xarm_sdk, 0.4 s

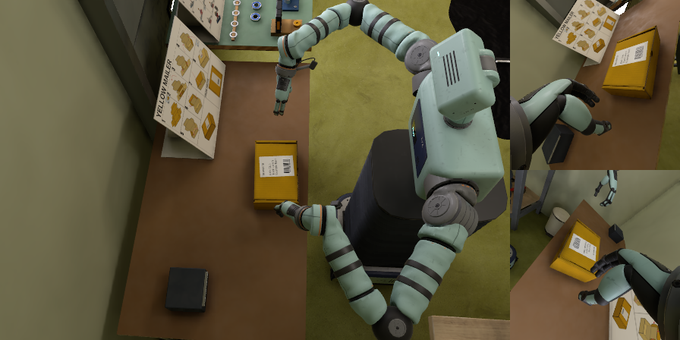R 479 -189 992, 1 1 -100, 30 95 1, 40, tips 13 13 104, 18 65 105, 3 66 106. L 445 198 993, 1 0 -100, -83 56 0, 40, tips 12 -13 104, 18 -65 105, 3 -66 105. Base. Camera 478 605 2183, 6 -42 -90, -100 -6 -4
right.set_servo_cartesian([478.9, -188.6, 991.5, 179.6, 0.4, 162.5])
right.set_gripper_position(424)
right.move_thumb(12.8, 12.9, 104.3)
right.move_index(17.5, 65.3, 105.4)
right.move_middle(3.1, 66.0, 105.7)
left.set_servo_cartesian([445.5, 198.3, 993.1, -179.8, 0.4, -124.2])
left.set_gripper_position(418)
left.move_thumb(12.5, -13.1, 104.4)
left.move_index(17.8, -65.1, 104.8)
left.move_middle(3.5, -65.7, 105.1)
base.move(0.0, 0.0, 0.0)

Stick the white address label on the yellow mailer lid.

right.set_servo_cartesian([478.0, -191.8, 991.6, 180.1, 0.2, 162.2])
right.set_gripper_position(429)
right.move_thumb(12.9, 13.0, 104.4)
right.move_index(17.5, 65.5, 105.7)
right.move_middle(3.1, 66.1, 105.7)
left.set_servo_cartesian([446.4, 198.0, 992.7, -179.8, 0.4, -124.2])
left.set_gripper_position(421)
left.move_thumb(12.6, -12.9, 104.4)
left.move_index(17.8, -65.2, 104.8)
left.move_middle(3.5, -65.2, 105.9)
base.move(0.1, 0.2, 0.0)
